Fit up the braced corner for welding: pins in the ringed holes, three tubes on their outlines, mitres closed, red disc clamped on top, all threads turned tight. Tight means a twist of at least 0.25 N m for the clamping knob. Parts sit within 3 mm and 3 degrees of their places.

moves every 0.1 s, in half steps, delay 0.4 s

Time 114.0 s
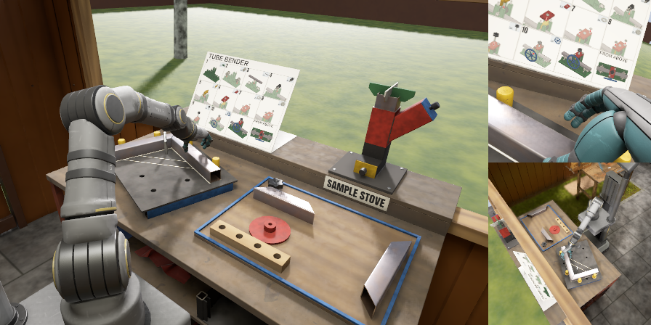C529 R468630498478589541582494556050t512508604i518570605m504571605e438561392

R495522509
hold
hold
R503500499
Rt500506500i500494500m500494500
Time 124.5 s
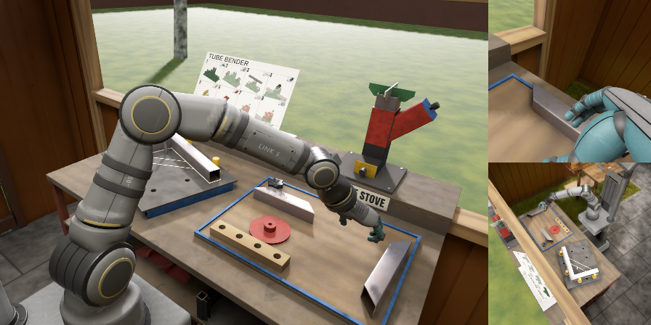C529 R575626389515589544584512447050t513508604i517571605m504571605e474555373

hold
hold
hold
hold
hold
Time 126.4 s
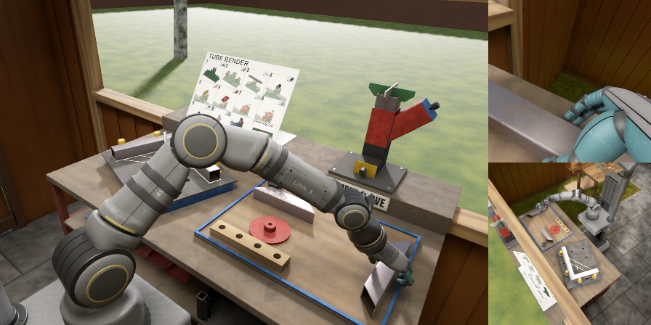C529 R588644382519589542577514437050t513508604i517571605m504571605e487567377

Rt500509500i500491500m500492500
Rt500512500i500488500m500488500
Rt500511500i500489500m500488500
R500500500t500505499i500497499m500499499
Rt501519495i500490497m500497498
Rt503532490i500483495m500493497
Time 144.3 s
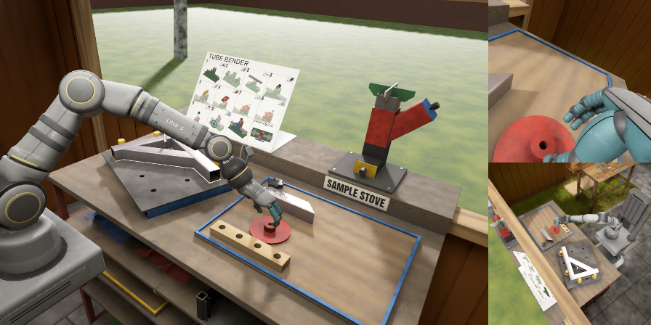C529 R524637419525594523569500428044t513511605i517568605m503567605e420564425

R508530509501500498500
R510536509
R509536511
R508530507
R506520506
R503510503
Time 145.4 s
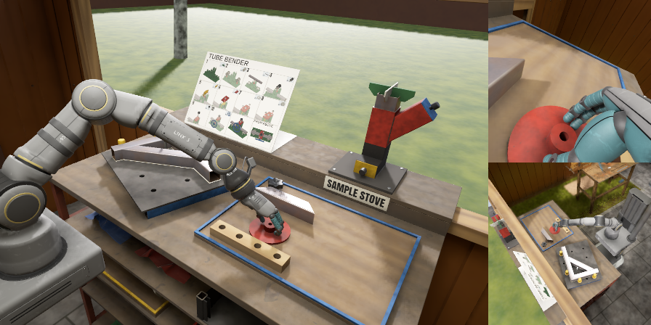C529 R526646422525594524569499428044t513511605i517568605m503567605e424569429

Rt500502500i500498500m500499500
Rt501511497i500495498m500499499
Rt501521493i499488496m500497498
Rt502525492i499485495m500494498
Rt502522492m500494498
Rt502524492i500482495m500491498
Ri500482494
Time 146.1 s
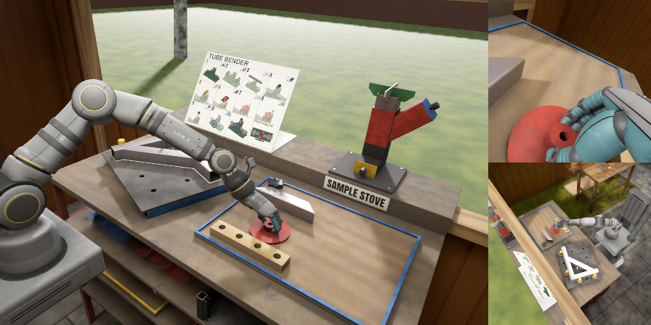C529 R526646422525594524569500428025t513520604i518558605m504559605e424569429

hold
hold
R500492500t501518494i499488496m501494498
R500482500t501517495i499489497
R496462505t501519494i499488496
R490442512500498500500t502522493i499486496m500493498
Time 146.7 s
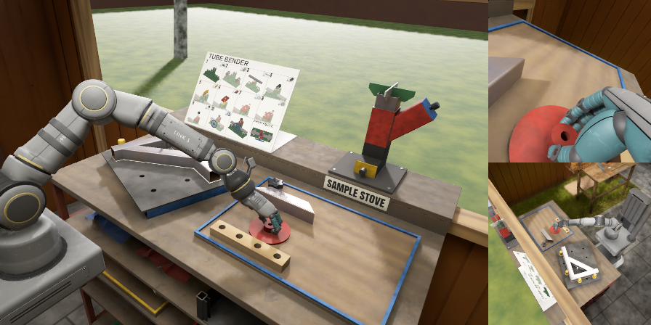C529 R526646422525594523569499428023t513522604i518556605m503557604e424569429

R475424526500494500500t503524492i499484495m500492498
R460418540500490500500t503525491i499483494m500491497
R446416556502488501500
R437418566500486500500i500483494
R431420572500484500500
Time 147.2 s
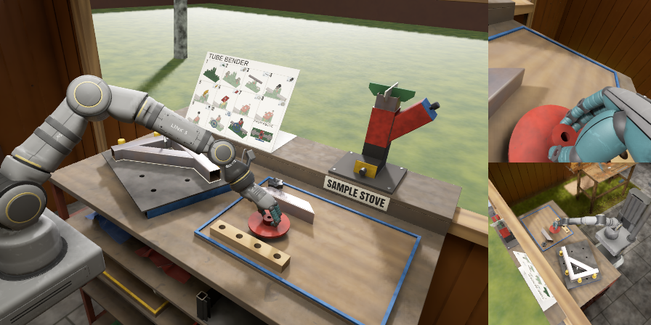C529 R524638424525594524570500429023t512522604i517557605m503558605e420565427

R428426575500484500500
R424440579500482500500
R423456582500482500500
R418476587499480502500
R414488590499480502500
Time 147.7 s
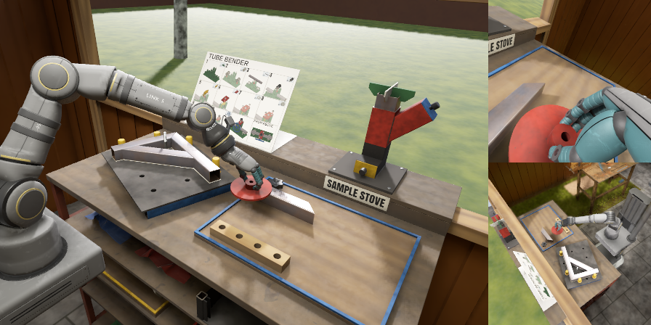C529 R510619439522594527578500437023t512522604i518557605m503558605e404555424

R414496592500480500500
R414498592500480500500
R414498592502480501500
R414496592501478503500t504525491
R414496592500478500500
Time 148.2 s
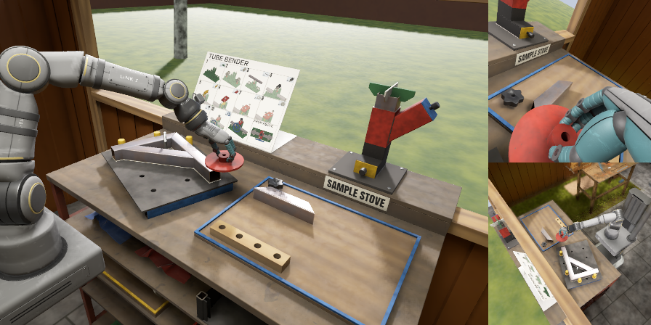C529 R490614461517594530587500450023t512522604i518557605m503558605e391551421

R412496591500478500500
R412496591500480500500
R414498592499480502500
R414500592500480500500
R414500590502480501500
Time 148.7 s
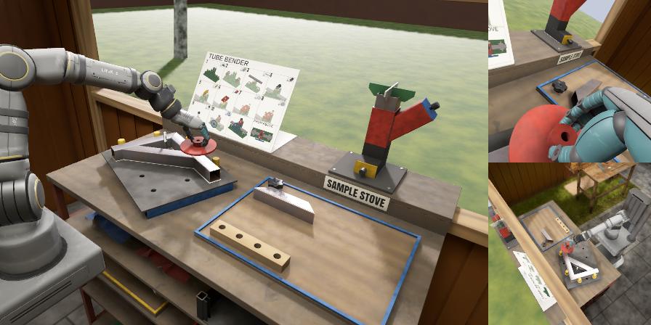C529 R469614483512594532594500466023t512522604i518557605m503558605e383551422

R421504584502480501500
R429508576502482501500
R448510557500486500500
R465508537
R484504516499496502500t505525491m501490496
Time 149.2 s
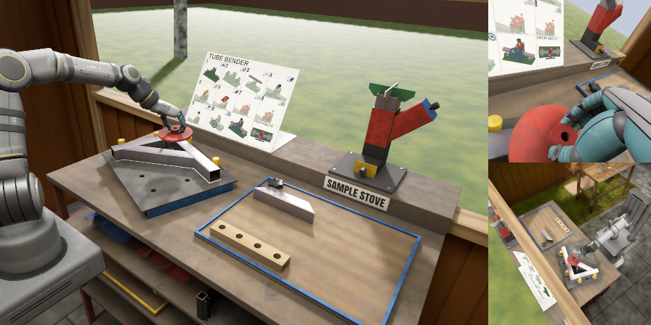C529 R449615505506594534598500482023t512522604i518557605m503558605e378555427

hold
hold
hold
hold
hold
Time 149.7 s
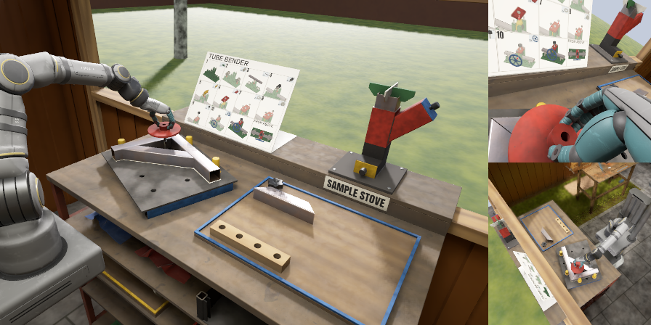C529 R441617514504594534599500488023t514521604i518557605m504557605e376558431

R503494497
hold
hold
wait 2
R501498498496500499500
R501500498492500498500
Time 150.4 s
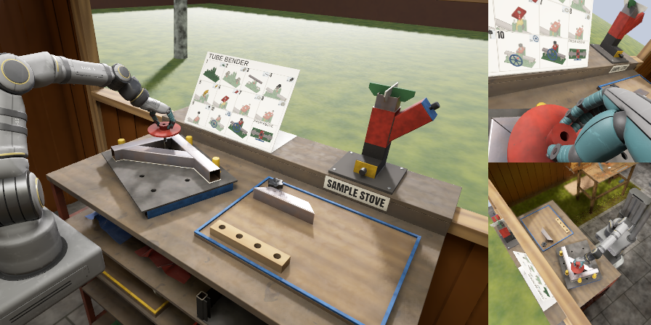C529 R441617514504594534599500488023t514521604i518557605m504557605e376558430

R501506498492500499500
R503510499
R503512499498500499500
R501510498
hold
Rt502525491m500491497
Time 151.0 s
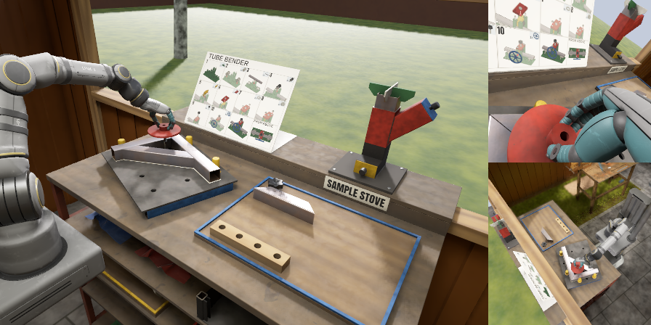C529 R441619513504595530599499488023t514521604i518557605m504557605e376559432

hold
hold
R503506499
R503516499
R501530498
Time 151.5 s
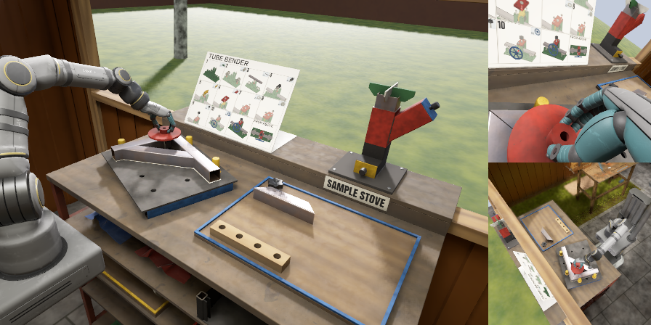C529 R441620514505595530599499488023t514521604i518557605m504557605e376559432

R501536498499500502500
R501534498
R503528499t501519494i499487496m500493497
R503516499t500507499i499496499m500498499
Rt500499500i500501500m500501500
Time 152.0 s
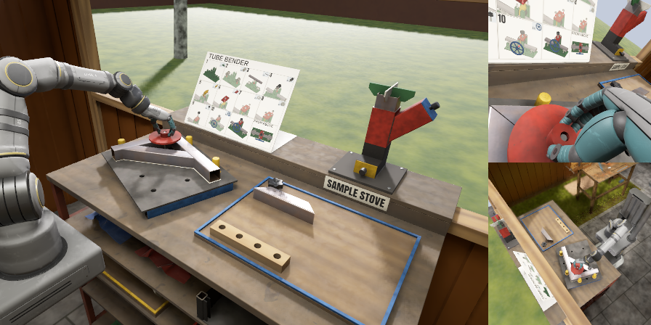C529 R441626514504596529599499488023t514521604i518556605m504557605e375561434

Ri500501500m500501500
Rt500499500i500502500m500502500
Rt500498500i500502500m500502500
Rt500494500i500506500m500506500
Rt500493500i500507500m500506500
Rt499495500i500505500
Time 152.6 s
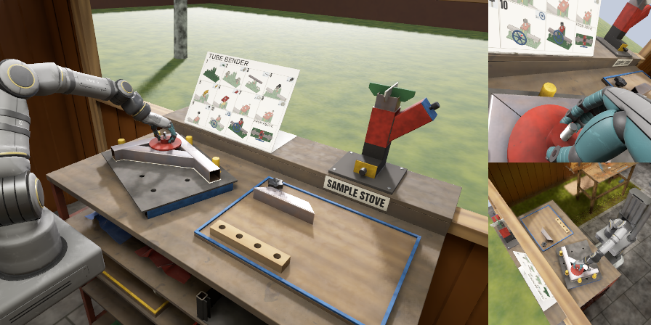C529 R441630514504596529599499488028t514519605i518559605m504559605e375562435

Rt499498500
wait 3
R501492496
R502482494
R504466489
R510456482498498499500t500498500i500503500m500503500
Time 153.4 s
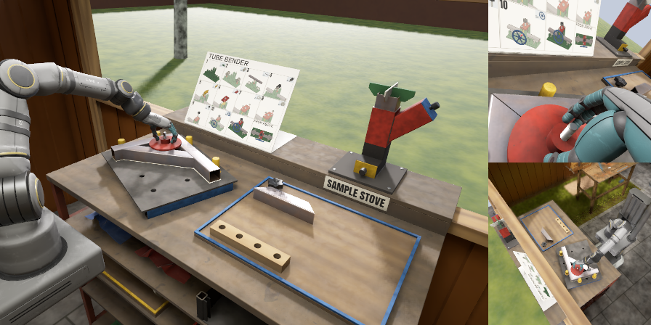C529 R441630513504596529599499488041t513512605i518566605m504565605e375562435

R529454474496494499500t500492500i500508500m500508500
R553458466494490498500t500492500i499508500m500509500
R584468460492488498500
R604478456490484497500
R616486453490482497500i500501500
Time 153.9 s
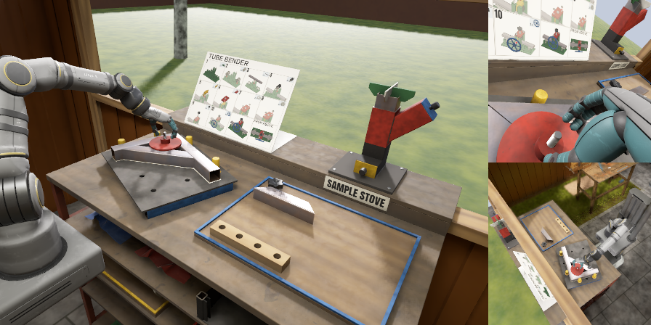C529 R443622510504596528599499490046t513510605i518569605m503569605e376558431

R618490452490480497500
R620492452490480497500
R620496452489482496500
R620498452489482494500
R620498452491482495500
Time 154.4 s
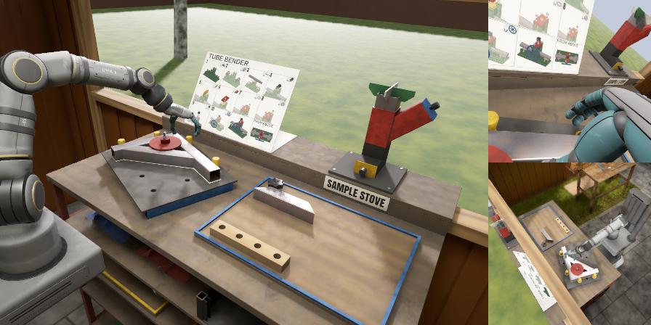C529 R466617500503598522600496503058t513504605i517574605m503575605e388555428

R620500452491480495500
R618502452492480493500
R616514453492482493500
R611528454492484493500
R604548456492484493500
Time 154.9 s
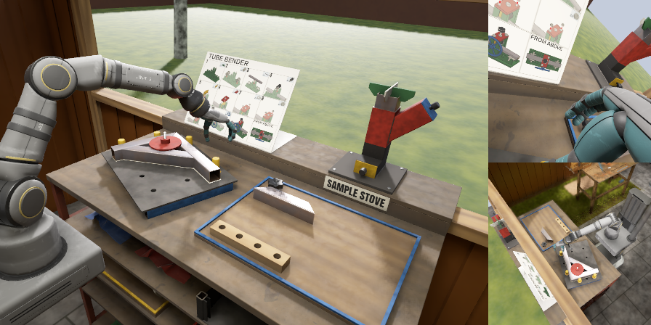C529 R494617488503599514598494519058t513504605i517574605m503575605e406558428

R599560460494484494500
R589566464494486494500
R582562467496488494500
R560548475497490495500
R541532484
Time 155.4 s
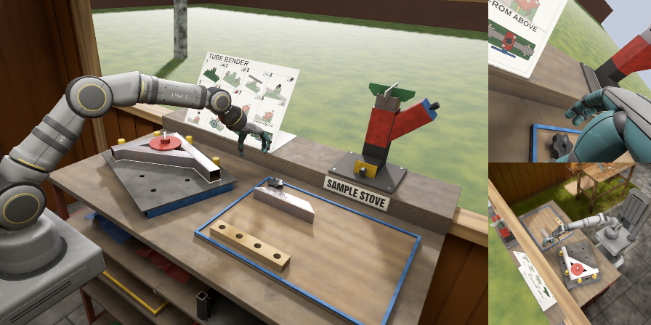C529 R520625477507600507594491533058t513504605i517574605m503575605e425568426

R520516492499496497500
hold
hold
hold
hold
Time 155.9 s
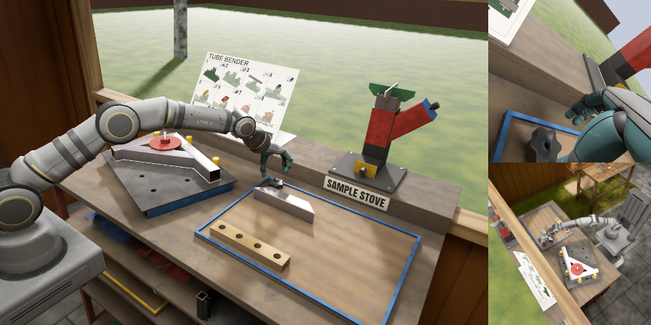C529 R533635472509599505591490540058t513504605i517574605m503575605e436579423

hold
R497500501
hold
hold
R500498500
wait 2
R502504501
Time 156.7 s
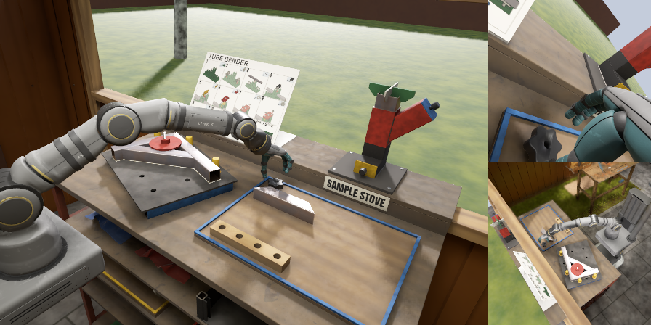C529 R533635472510599505591489540058t513504605i517574605m503575605e436579423

R502510501500502500500
R504520501
R504528501
R506536502
R504538501
R502530501
R502522501
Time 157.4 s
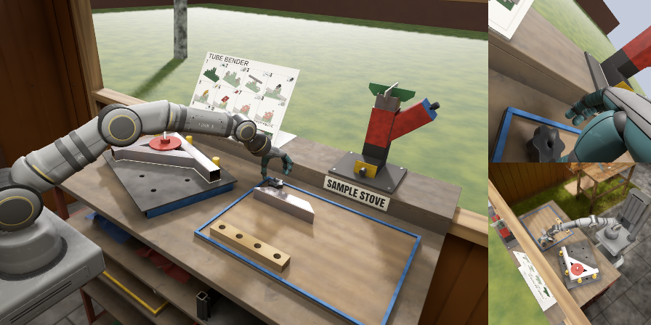C529 R534639472510599504591489539058t513504605i517574605m503575605e437581424

hold
hold
hold
Rt500505500i500495500m500494500
Rt500511500i500489500m500489500
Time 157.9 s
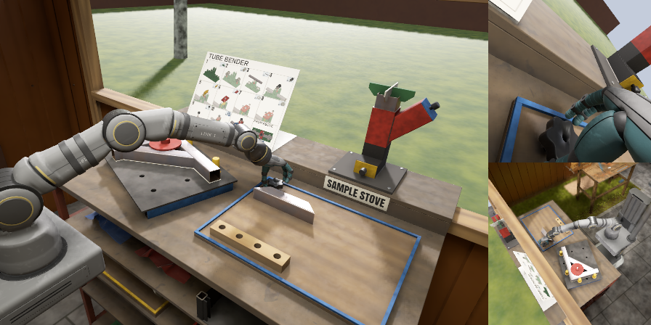C529 R534645472510599504591489539058t513504605i517574605m503575605e438584425

Rt500511500i500488500m500488500
Rt500502500i500499500m500499500
Rt500506499i500498499m500500499
Rt501512498i500495499m500499499
Rt501513498i500492499m500497499
Rt501514498i500490499m500494499
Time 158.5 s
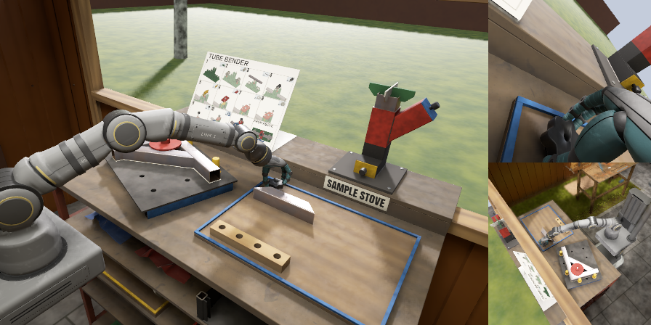C529 R534645472510599504591489539044t513510605i518566606m503566605e438584425

Rm500493499
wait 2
R500492500
R498482499
R491462503500498500500
R481446507500494500500
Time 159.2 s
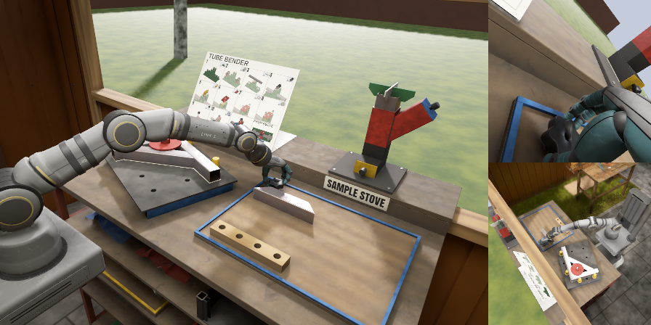C529 R534645472510599504591489539042t513512604i518566605m503567605e438584425

R461430517500488500500
R442422523499480502500
R423418532499476502500
R413418535499472502500
R408422538498470499500
